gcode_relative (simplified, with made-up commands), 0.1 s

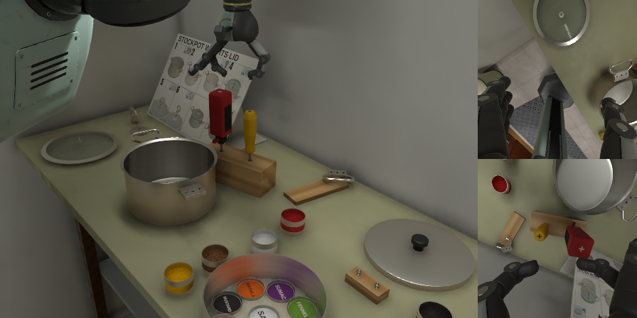R 600 -151 267, 0 0 -100, 0 100 0, 49, tips 0 -34 130, 23 100 131, 0 33 131, -23 100 132. L 441 248 293, 0 1 -100, 41 -91 -1, 126, tips 0 76 145, 23 -74 147, 0 -74 147, -23 -74 147. Base. Camera -328 -488 588, 83 30 -47, 34 -94 0

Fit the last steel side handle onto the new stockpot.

T1 G91 G1 X3.9 Y-11.2 Z-1.4 A0.2 B-0.2 C-6.8 S49.5
